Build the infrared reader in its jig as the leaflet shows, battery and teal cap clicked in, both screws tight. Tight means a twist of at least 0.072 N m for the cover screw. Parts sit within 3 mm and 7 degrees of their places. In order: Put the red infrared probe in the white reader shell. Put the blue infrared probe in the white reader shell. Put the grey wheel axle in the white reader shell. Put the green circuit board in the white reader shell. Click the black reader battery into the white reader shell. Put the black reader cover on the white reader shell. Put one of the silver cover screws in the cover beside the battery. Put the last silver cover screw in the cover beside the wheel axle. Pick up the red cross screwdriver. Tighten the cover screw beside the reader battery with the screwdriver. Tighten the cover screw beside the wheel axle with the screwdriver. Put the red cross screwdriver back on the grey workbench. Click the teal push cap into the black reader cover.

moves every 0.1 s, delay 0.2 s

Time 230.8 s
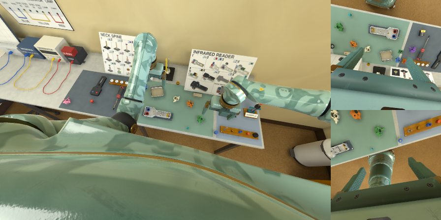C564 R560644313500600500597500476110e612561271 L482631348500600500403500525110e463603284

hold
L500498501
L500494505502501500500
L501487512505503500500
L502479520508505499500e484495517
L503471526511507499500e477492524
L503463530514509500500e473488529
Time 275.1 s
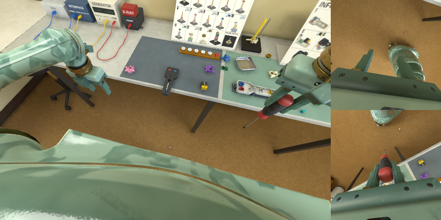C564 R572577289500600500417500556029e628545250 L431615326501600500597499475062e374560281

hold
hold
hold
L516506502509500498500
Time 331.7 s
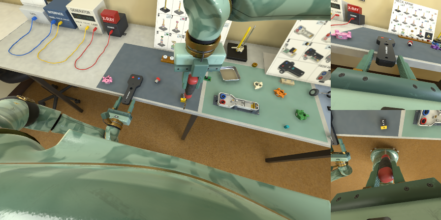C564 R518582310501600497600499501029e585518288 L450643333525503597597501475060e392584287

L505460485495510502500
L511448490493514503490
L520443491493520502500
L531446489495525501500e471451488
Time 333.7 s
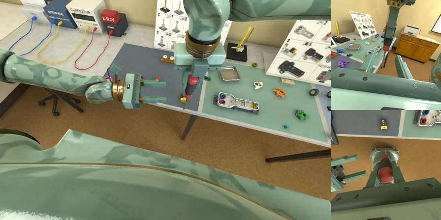C564 R518582310501600497600499501029e585518288 L499590309600507501501500400050e384546301

B514480500
B517476500
B520471500
B523467500
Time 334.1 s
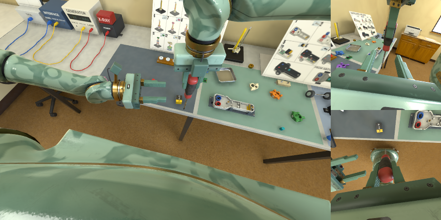C564 R518582310501600497600499501029e584518288 L499590309600507502502500400050e383546301

B525464500
B527462500
B528460500
B528460500
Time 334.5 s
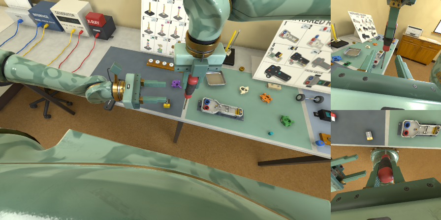C564 R518582310501600497600499501029e583518287 L499590309600507502502500400050e382546300

B528461500
B527462500
B525465500
B522468500
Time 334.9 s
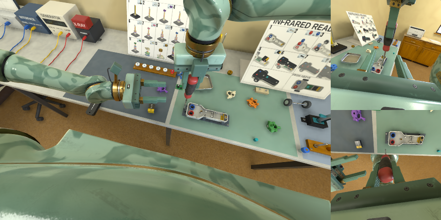C564 R518582310501600497600499501029e583518287 L499590309600507502502500400050e382546301

L499499499 B519472500
B517476500
B513482500
B509488500
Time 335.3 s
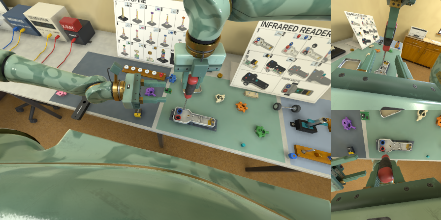C564 R518582310501600497600499501029e584518288 L499590309600507501501500400050e383546301

B505494500
hold
hold
hold
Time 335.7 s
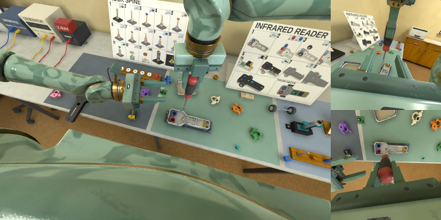C564 R518582310501600497600499501029e585518288 L499590309600507501501500400050e384546301

hold
L511500499
L521501498500500499500
L529501498
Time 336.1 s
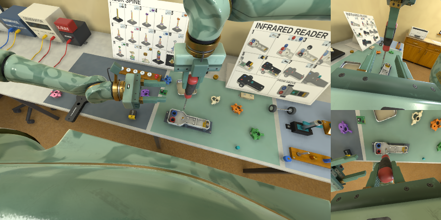C564 R518582310501600497600499501029e585518288 L499590309600507502502500400050e384546301

L530502498500500499500
L529501498500500499500
L526501499
L522501500
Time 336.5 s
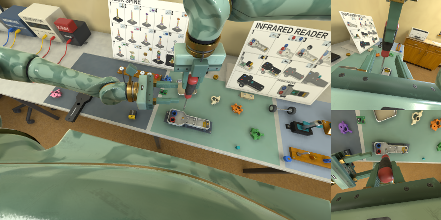C564 R518582310501600497600499501029e585518288 L511591308600506501501500400050e391552306

L519501500
L512500499
hold
hold
